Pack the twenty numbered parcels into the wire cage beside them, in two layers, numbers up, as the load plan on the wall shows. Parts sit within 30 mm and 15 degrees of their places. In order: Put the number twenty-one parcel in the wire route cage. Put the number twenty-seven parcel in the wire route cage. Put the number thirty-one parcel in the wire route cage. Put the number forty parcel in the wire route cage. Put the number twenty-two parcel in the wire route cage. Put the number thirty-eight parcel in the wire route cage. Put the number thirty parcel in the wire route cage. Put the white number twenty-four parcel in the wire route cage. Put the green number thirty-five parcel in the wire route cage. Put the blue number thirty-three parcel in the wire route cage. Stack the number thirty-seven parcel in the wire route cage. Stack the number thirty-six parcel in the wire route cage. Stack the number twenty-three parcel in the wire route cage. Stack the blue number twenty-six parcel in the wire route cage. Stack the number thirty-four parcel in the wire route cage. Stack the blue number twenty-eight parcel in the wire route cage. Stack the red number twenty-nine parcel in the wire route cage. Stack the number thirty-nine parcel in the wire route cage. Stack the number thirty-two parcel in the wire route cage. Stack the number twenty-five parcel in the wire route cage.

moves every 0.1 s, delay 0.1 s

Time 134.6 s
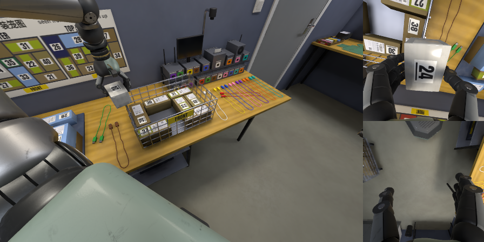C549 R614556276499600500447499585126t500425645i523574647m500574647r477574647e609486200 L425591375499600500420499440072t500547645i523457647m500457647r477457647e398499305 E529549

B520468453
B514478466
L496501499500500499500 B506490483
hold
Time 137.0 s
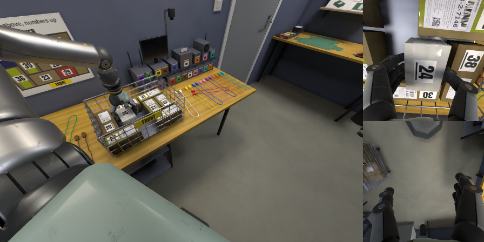C549 R614555276499600500447499584126t500425645i523574647m500574647r477574647e610486200 L425632373501600499420500440072t500547645i523457647m500457647r477457647e393520317 E529549

L501513498
L501507499
hold
hold
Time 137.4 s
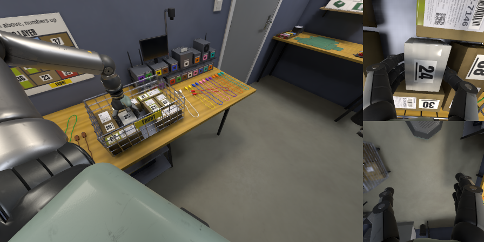C549 R614555276499600500447499584126t500425645i523574647m500574647r477574647e610486200 L425636373501600499420500440072t500547645i523457647m500457647r477457647e393523319 E529549

hold
L500498498
Lt500490500i500505500m500505500r500505500
Lt500498500i500501500m500501500r500501500
Lt500501500i500499500m500499500r500499500
hold
Li500499500m500499500r500499500
Lt500501500i500499500m500499500r500499500
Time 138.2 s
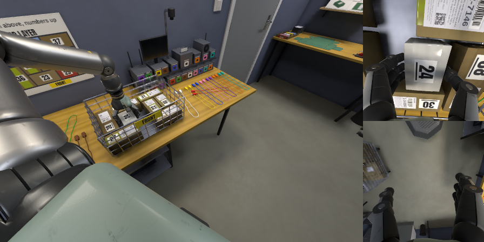C549 R614555276499600500447499585126t500425645i523574647m500574647r477574647e610486201 L425636373501600499420500440076t500549645i523456647m500455647r477455647e393523319 E529549

Lt500503500i500497500m500497500r500497500
Li500497500m500497500r500497500
hold
Lt500501500i500498500m500498500r500498500
L500498498499500501500t500499500
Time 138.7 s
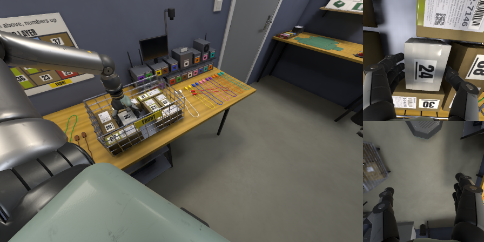C549 R614555276499600500447499584126t500425645i523574647m500574647r477574647e610486201 L425636373501600499420500440081t500552645i523453647m500452647r477452647e393522319 E529549

L499493498497500505500
L498489497496501509500
L497490496494501511500
L496494495493500510500
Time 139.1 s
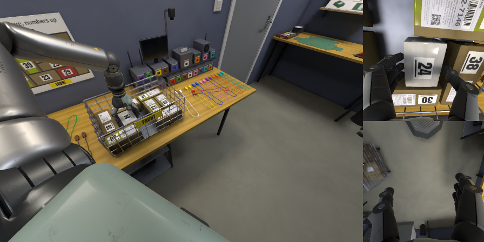C549 R614555276499600500447499585126t500425645i523574647m500574647r477574647e610486201 L424633373490599493420487442081t500551645i523452647m500452647r477452647e402517323 E529549

L493497493495500506500
L490498492
L492499493
hold
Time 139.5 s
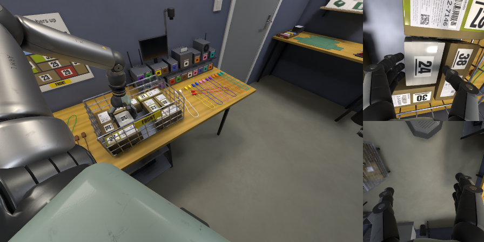C549 R613555276499600500447499584126t500425645i523574647m500574647r477574647e610486200 L421632370484598489421481442081t500550645i523451647m500451647r477451647e404516324 E529549

hold
hold
hold
hold
